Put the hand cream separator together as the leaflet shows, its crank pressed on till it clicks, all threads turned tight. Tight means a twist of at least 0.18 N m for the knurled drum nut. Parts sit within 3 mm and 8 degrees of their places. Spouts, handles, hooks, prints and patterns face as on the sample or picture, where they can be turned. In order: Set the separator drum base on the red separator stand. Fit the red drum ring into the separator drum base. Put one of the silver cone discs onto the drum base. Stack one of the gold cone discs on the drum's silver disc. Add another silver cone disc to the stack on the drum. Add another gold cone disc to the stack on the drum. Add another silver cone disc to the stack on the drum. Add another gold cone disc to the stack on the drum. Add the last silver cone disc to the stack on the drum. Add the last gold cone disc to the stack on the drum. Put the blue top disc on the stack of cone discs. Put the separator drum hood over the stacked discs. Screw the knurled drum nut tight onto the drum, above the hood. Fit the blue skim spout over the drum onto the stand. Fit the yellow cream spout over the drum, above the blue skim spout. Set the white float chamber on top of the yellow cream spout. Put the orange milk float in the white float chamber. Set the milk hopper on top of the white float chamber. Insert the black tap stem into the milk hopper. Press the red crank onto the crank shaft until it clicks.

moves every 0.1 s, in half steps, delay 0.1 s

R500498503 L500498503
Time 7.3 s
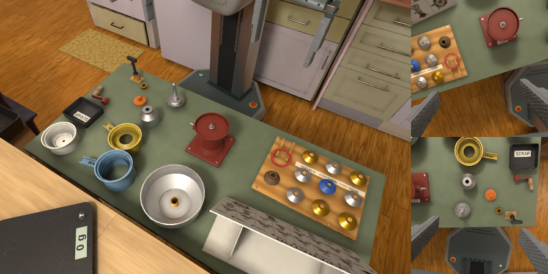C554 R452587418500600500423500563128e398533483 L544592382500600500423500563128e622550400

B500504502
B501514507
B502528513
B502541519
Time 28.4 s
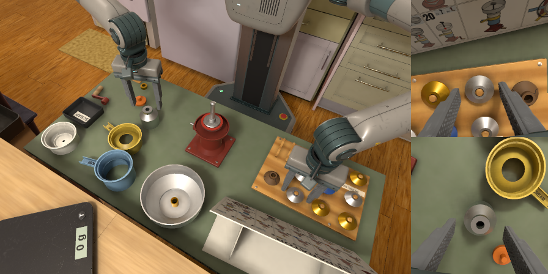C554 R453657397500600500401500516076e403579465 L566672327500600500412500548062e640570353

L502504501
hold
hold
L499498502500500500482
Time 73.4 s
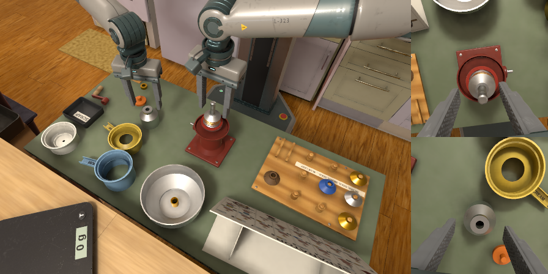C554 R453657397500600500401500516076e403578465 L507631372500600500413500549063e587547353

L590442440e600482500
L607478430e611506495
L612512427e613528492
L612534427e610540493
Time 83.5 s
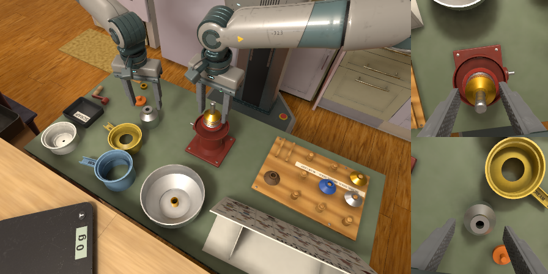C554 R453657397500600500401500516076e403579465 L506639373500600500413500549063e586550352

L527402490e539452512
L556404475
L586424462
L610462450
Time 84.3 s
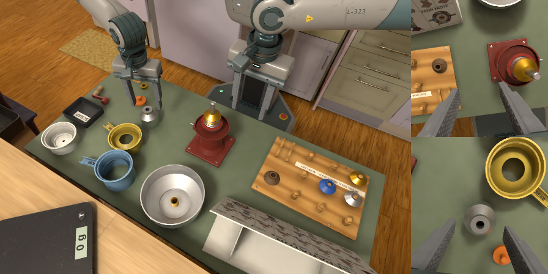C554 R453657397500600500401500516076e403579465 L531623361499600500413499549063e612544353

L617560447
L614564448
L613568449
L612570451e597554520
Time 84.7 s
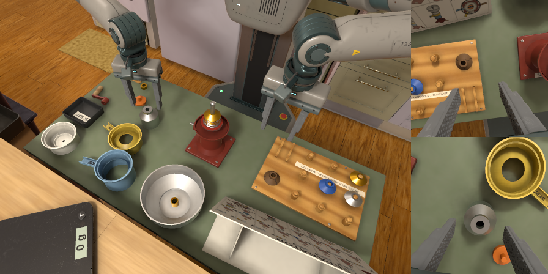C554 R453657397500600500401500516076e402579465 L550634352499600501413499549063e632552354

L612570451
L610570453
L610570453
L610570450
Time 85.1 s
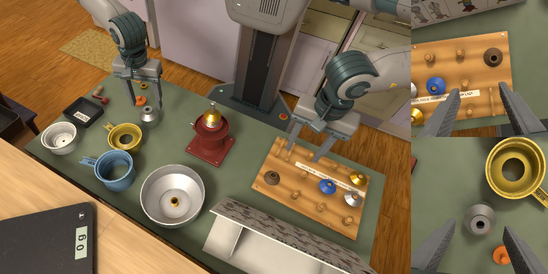C554 R453657397500600500401500516076e402579465 L568645344499600501413499549063e649561358

L611568448e571542536
L613566449
L613562449
L616558449
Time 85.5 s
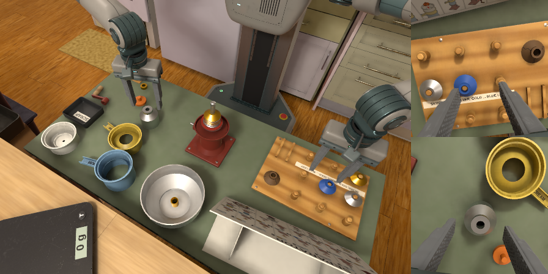C554 R453657397500600500401500516076e403579465 L586657335499600501413499549063e662569364

L614552451
L598550456
L575548466
L544548481
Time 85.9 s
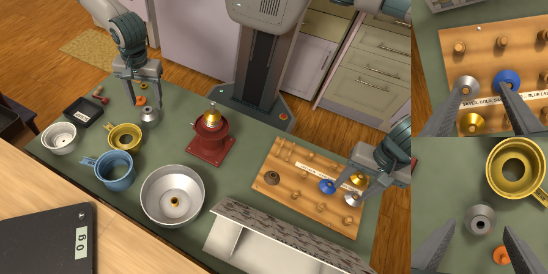C554 R453657397500600500401500516076e403579465 L604667327499600501413499549063e673576371

L522546491e495504496
Re502496497 L506532499e492504491
L502516501e490496493
Le495500496
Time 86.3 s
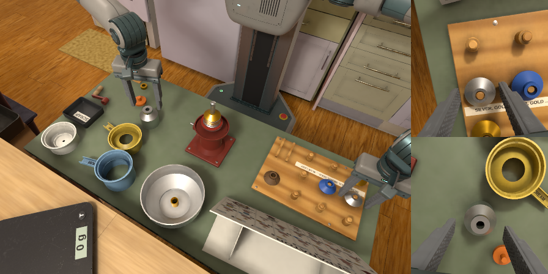C554 R453657397500600500401500516076e403579465 L608674325500600501413499549063e674578372

L500500503498500499500
L499496502
hold
L499496502500500500482
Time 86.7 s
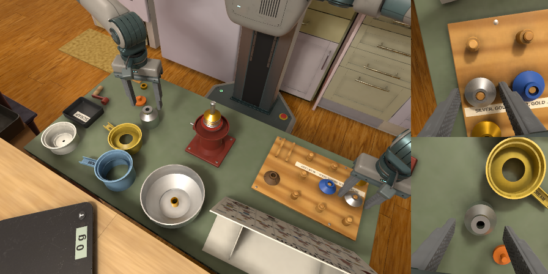C554 R453657397500600500401500516076e403579465 L609674325500600500413500549063e674578372

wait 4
L499498502500500500494
hold
hold
hold
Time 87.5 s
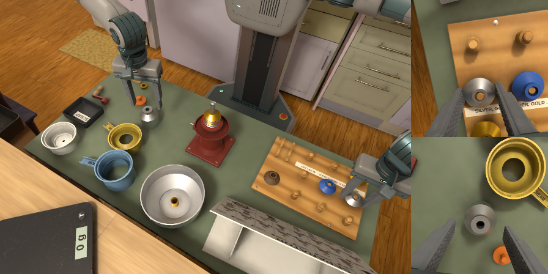C554 R453657397500600500401500516076e403579465 L608674325500600500413500549050e673578372

hold
L498496503
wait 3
L498476503
L496452505e508504506
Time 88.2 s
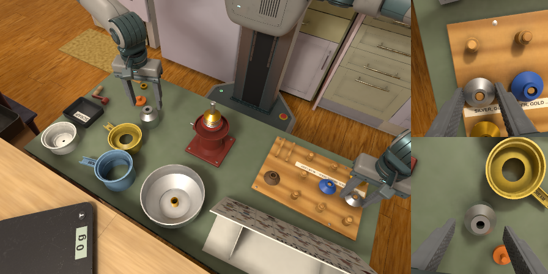C554 R453657397500600500401500516076e403579465 L608674325500600500413500549050e673578372

L483422510e505496504
L468404519e500486500
L444396528e484472488
L425398536e470464477
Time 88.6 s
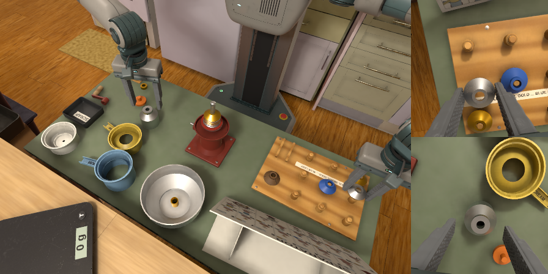C554 R453656397500600500401500516076e403578465 L606664326500600500413500549050e675577373

L409404545e452458467
L400412550e440454460
L395422554e434452458
L390428553e425450456
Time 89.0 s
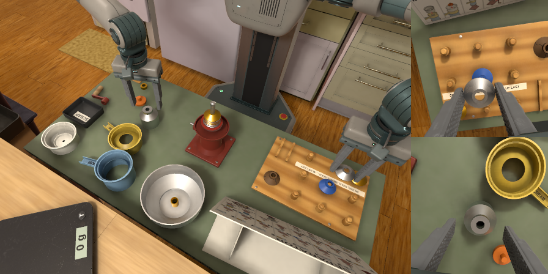C554 R453657397500600500401500516076e403579465 L590647333500600500413500549050e669571369

L388434553e416450455
L385440557e412450457
L382444557e404450458
L381448559e399450462
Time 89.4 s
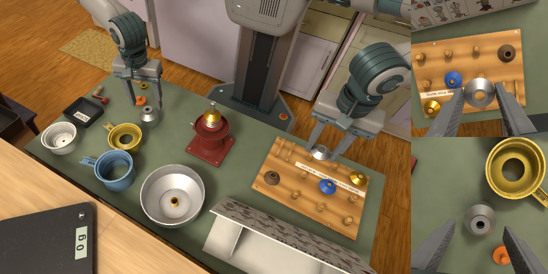C554 R453657397500600500401500516076e403578465 L572636342500600500413500549050e656562362

L381452559e389452465
L381456559e386454469
L378460559e380456473
L378462559e377460478
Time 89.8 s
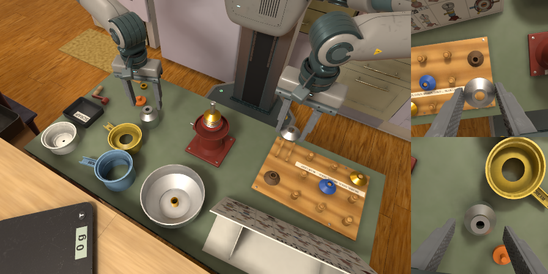C554 R453657397500600500401500516076e403579465 L555629350501600500413500549050e639554356

L377468561e373462483
L377472561e371466489
L376480559e366470495
L376484559
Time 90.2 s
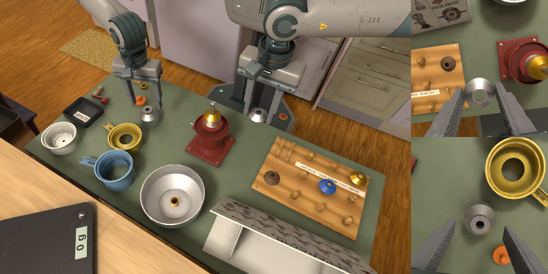C554 R453657397500600500401500516076e403578465 L532624361501600500413501549050e618547353

L381494559
L389502555
L412508544
L435510534
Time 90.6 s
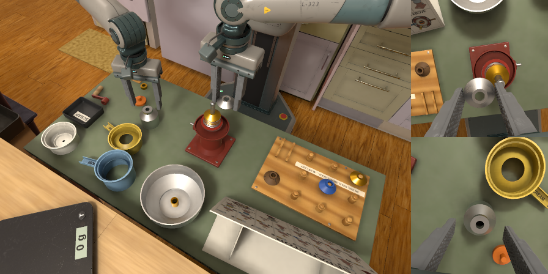C554 R453657397500600500401500516076e403578465 L512623370501600500413501549050e597543354

L463506520
hold
hold
L502500501
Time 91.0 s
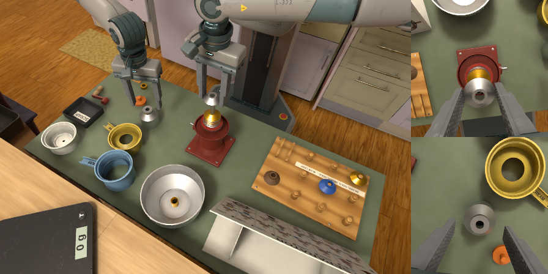C554 R453657397500600500401500516076e403578465 L505624373500600500413500549050e587544354

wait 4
L504498501
hold
hold
hold
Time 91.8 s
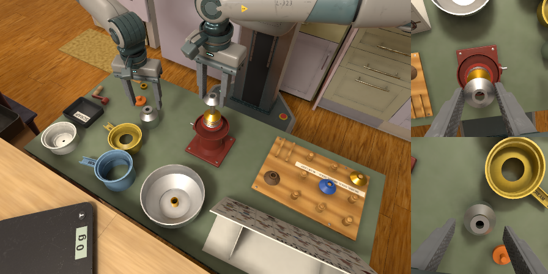C554 R453657397500600500401500516076e403578465 L506624373500600500413500549050e588544354

hold
L504514501e497508498
L504530501e495512496
L504540501
L502538501
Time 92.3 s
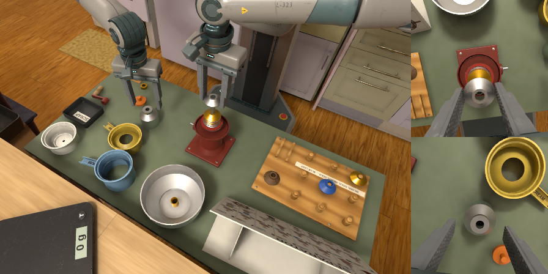C554 R453657397500600500401500516076e403579465 L506626373500600500413500549050e588545354

L502542501
L503548502
L503550502
L502544501
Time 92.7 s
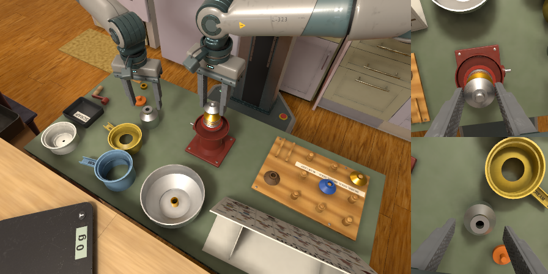C554 R453657397500600500401500516076e403579465 L506634373500600500413500549050e587548353

L502526501
L502512501
hold
hold
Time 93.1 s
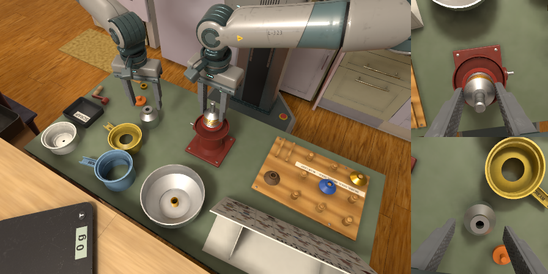C554 R453657397500600500401500516076e403578465 L506639373500600500413500549050e586551352

L502502501500500500513
hold
hold
hold
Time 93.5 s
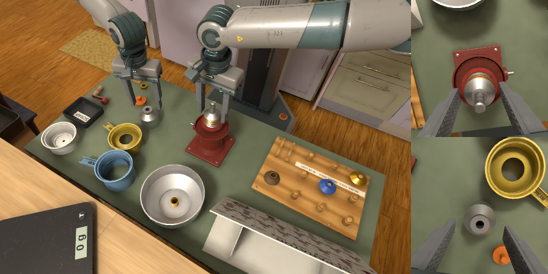C554 R453657397500600500401500516076e403579465 L506640373500600500413500549063e586552352

L502484501
L503464500
L510434497
L521406496e530452513
